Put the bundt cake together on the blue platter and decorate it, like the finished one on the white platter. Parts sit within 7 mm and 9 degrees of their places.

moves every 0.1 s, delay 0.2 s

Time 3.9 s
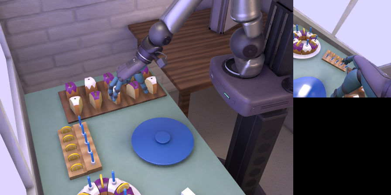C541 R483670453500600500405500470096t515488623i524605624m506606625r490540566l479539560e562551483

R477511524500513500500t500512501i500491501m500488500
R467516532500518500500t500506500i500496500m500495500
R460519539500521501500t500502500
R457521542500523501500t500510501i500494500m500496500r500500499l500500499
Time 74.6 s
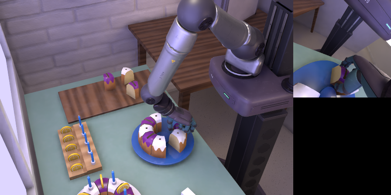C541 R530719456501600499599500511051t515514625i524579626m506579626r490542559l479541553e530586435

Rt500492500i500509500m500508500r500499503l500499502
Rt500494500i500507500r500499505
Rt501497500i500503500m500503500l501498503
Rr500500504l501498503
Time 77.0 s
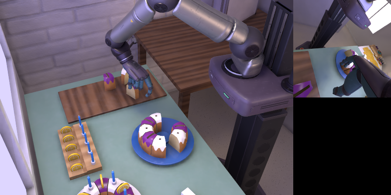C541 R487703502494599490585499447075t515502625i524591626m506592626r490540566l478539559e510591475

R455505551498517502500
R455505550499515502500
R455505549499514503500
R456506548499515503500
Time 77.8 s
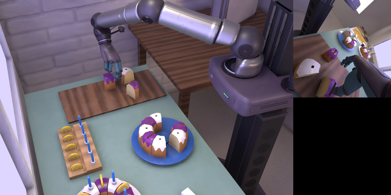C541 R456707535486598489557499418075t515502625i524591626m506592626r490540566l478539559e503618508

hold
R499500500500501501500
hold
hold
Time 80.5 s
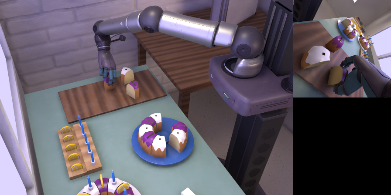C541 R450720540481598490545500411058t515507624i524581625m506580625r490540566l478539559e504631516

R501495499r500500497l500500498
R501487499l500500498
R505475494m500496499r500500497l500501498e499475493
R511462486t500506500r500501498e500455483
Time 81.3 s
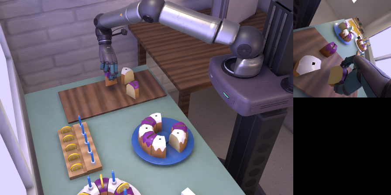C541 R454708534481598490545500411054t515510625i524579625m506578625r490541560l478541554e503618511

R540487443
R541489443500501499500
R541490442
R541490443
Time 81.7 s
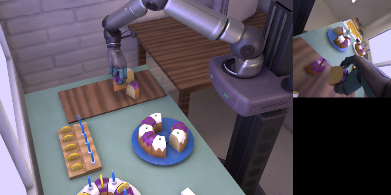C541 R467703516480598491544500410053t515510625i524579625m506578625r490541560l478541553e506599495

R541491443
R541490443500501500500e526465471
R540490443t499506499i499497500r500501499
R540490443
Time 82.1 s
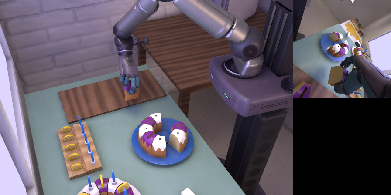C541 R480700497481598491544501410053t515510625i524579625m506578625r490541560l478541553e513585482

R540490443
R540490443499501499500
R540490443
R540490444
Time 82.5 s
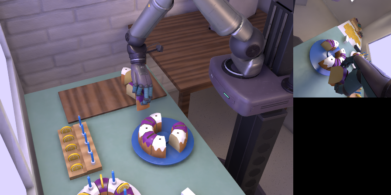C541 R494696477480598492543501410052t514511624i523578625m506578625r490542559l478541553e523574472

R540491444
R540493444500501500500t501506500i500497500m500495499
R539498444
R538505446
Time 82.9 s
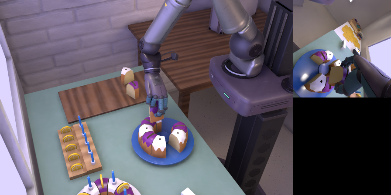C541 R507693458481598491542500409051t514511624i523578625m506577625r490542559l478541553e535566465

R532512456
R522517471499501500500
R512515486
R505510496
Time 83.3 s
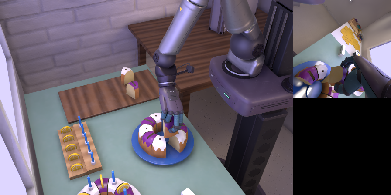C541 R519696440481598492541501409051t515511624i524578625m506576625r490542559l478541553e543562460

hold
hold
hold
hold
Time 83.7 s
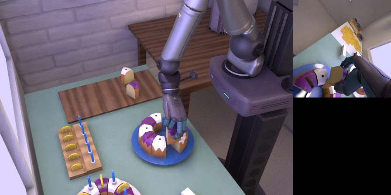C541 R521699438481598492540500408050t515512624i524578625m506576625r490542559l478541553e541564458

hold
hold
R500500502
R500500503
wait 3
R501505501500499500500
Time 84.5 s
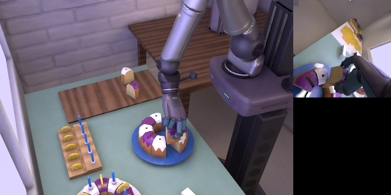C541 R521699438481598492540500409050t515512624i524577625m506576625r490542559l478541553e540564458

R502513500499499501500
R501526501t499506500m500497500
R501537502
R500540503
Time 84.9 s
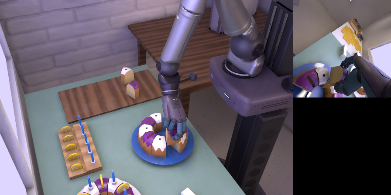C541 R521702438480598491541500409050t515512624i524577625m506576625r490542559l478541553e538566457

R500536503
R500526503
R501518503t500504500i500498500m500497499
R500511503t500501500i500499500m500499500
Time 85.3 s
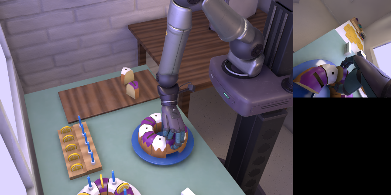C541 R520715439480598491541500409050t514512625i524577625m506576626r490542559l478541553e526577454

Rt500499500i500501500m500501500
Rt500497500i500504500m500504500
R501500501t500495500i500506500m500506500
Rt501492500i500509500m500511500r500500502l500500502
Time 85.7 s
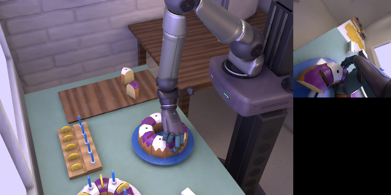C541 R520719439480598491541500409052t514511625i524578625m506577626r490542559l478541553e522582453

Rt501496500m500508500l500500503
Rt501499500l500500503
Rr500500502
R501495501t500497500i500504500m500504500l500500502
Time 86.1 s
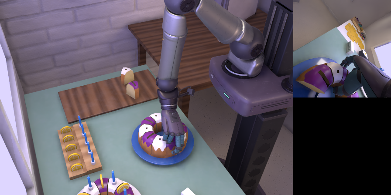C541 R520719439480598491541500409068t515504625i524587625m506587626r490542561l478541555e522582453

R501487501r500500502
R501477501r500500502
R501469501
R500469501500504500500r500500502l501499501
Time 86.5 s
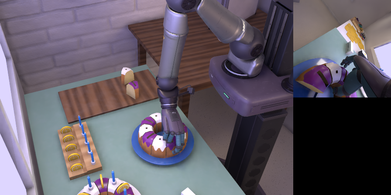C541 R520717439480598491541500409074t515502625i524591625m506591626r490542563l478541558e523580454

R500475502501511499500r500499501
R499482503501518498500r500499501
R498487506501522498500r500499501l500499501
R497489509500524498500
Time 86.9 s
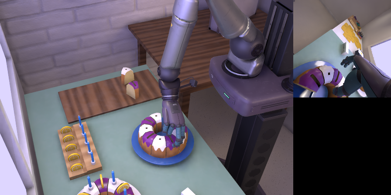C541 R520707440480598492535500406075t515502625i524591625m506591626r490541565l479540559e531571456

R496491512500524499500r500499501
R494492515500524499500
R492494518500524499500
R491495522500524498500
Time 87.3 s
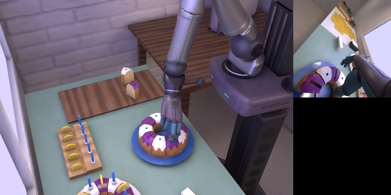C541 R519704442481598498508500400075t515502625i524591625m506591626r490540566l478539559e536567459

R490496525500524498500
R489497527499523499500
R487499530499523499500
R487500531499523499500e495502506
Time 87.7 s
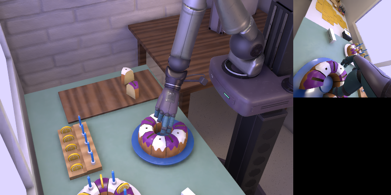C541 R516702450484599504479500402075t515502625i524591625m506591626r490540566l478539559e537565462

R487501531500524499500
R488501529500524499500
R488502528499524499500
R488502527499523499500
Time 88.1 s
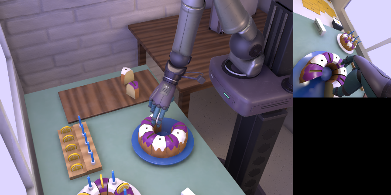C541 R511702460486599507453500412075t515502625i524591625m506591626r490540566l478539559e536565465

R489502526499523499500
R489501526499524499500
R490501526499524499500
R489501526499524499500
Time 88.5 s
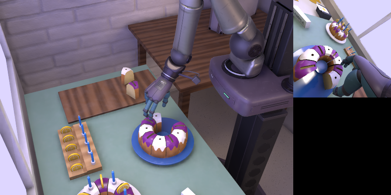C541 R507703469490599509431500428075t515502625i524591625m506591626r490540566l478539559e534566467

R489501526499524499500
R489501526499524499500
R489502526499524500500
R489502526498523500500
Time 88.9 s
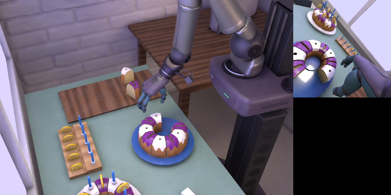C541 R503704477494599510413500450075t515502625i524591625m506591626r490540566l478539559e532567468

R489502526498524500500
R490501527498524500500
R489501526499524500500
R490501526499523500500e496504495
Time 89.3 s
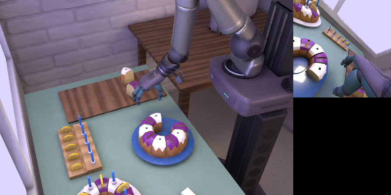C541 R499705486498600509403500476075t515502625i524591625m506591626r490540566l478539559e530568469

R489502526499523500500
R489502527498523500500
R489502528498523500500
R488502532499523500500
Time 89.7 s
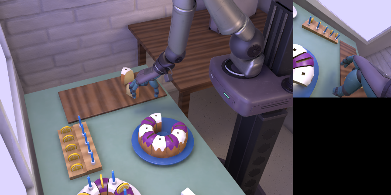C541 R495705495500600507400500504075t515502625i524591625m506591626r490540566l478539559e529570468

R485502536499523501500
R484502538499523501500
R484503538499523501500
R486503535499524501500
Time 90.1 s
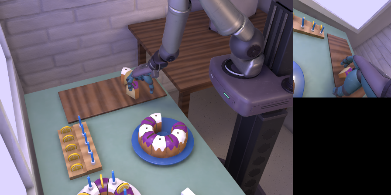C541 R490706505502600505405500531075t515502625i524591625m506591626r490540566l478539559e527571469

R487503531499524501500
R489502527499524501500
R490502522499523501500
R493503519499523501500
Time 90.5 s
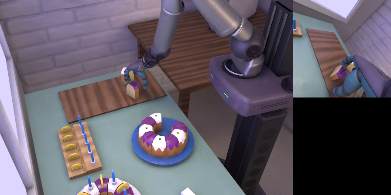C541 R485707517502600503417500556075t515502625i524591625m506591626r490540566l478539559e523575471

R495503515499523501500
R497502511499522502500
R497502507499521502500
R499501504500517501500
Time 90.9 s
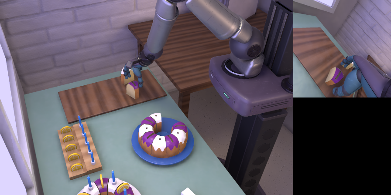C541 R482709523501600501436500576075t515502625i524591625m506591626r490540566l478539559e520579466

R500501502500511501500
hold
R501500501500502500500
hold
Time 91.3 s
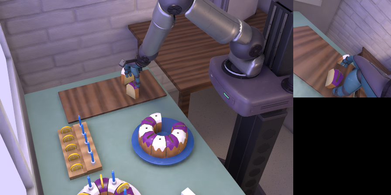C541 R482709524500600500451500587075t515502625i524591625m506591626r490540566l478539559e518584458

hold
hold
hold
hold
hold
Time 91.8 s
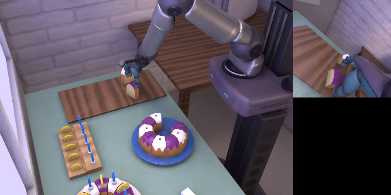C541 R482709525500600500452500587075t515502625i524591625m506591626r490540566l478539559e518585457

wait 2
R502505500
R502511500
R502521500
R501527500
R501527500
R501522500t500505500i500493500m500494500
